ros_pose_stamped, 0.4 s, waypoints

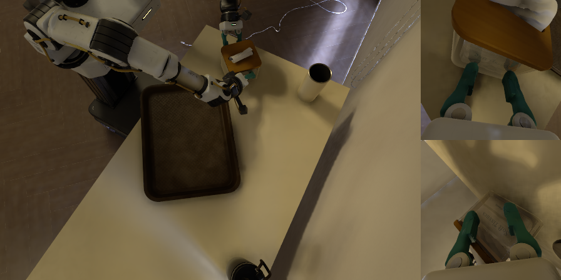R 562 70 45, 16 80 -58, -43 -47 -77, 36. L 458 169 42, 49 -65 -58, -66 -71 24, 36. Camera 710 -448 879, -17 30 -94, 87 49 0
right_pose: {position: {x: 0.5616, y: 0.0697, z: 0.0452}, orientation: {x: -0.856, y: 0.237, z: 0.031, w: 0.458}}
right_gripper: {position: 0.0361}
left_pose: {position: {x: 0.4583, y: 0.1685, z: 0.0416}, orientation: {x: 0.844, y: -0.274, z: 0.377, w: 0.264}}
left_gripper: {position: 0.0360}

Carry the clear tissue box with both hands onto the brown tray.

right_pose: {position: {x: 0.5581, y: 0.0726, z: 0.0665}, orientation: {x: -0.856, y: 0.235, z: 0.035, w: 0.458}}
right_gripper: {position: 0.0360}
left_pose: {position: {x: 0.4620, y: 0.1657, z: 0.0630}, orientation: {x: 0.844, y: -0.274, z: 0.378, w: 0.264}}
